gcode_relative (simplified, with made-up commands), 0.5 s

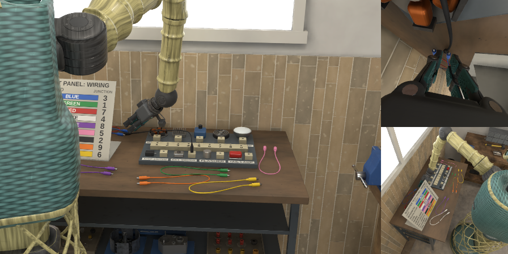R 734 -380 54, 50 55 -67, -74 67 1, 20. Base. Camera -1227 -275 775, 92 -16 -35, -17 -99 2

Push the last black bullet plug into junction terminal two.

G91 G1 X12.1 Y10.2 Z-18.1
